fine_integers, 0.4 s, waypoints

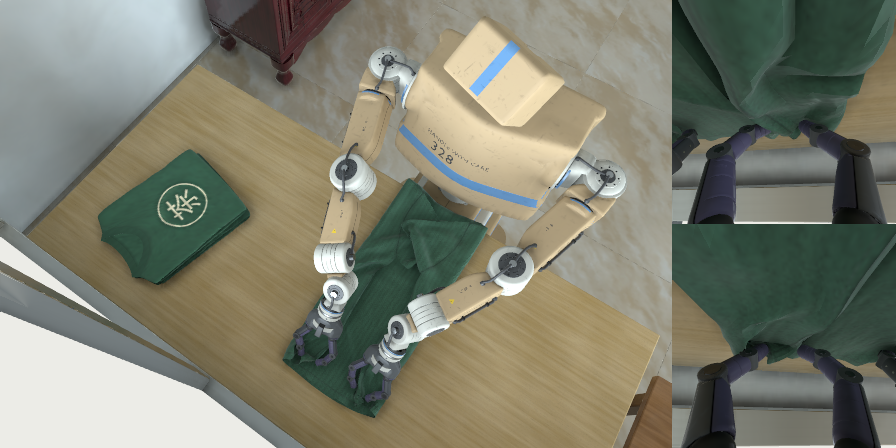R 685 -68 799, 64 6 -77, -10 99 -1, 33, tips 0 -26 145, 0 23 145. L 680 82 798, 64 -6 -77, 10 99 1, 30, tips 0 25 145, 0 -21 145. Base. Camera 818 90 2117, -33 -22 -92, -57 82 1
68479,-6788,79887,-1292,24401,392,3295,0,-2616,14518,0,2338,14526,67994,8156,79827,1308,24435,-357,3027,0,2543,14487,0,-2144,14482,0,0,0

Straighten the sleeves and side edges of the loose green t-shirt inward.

68482,-7169,79886,-1298,24399,408,622,0,-1157,14151,0,368,13989,68050,8616,79840,1305,24430,-366,0,0,1142,14223,0,-383,14111,19,-1,0
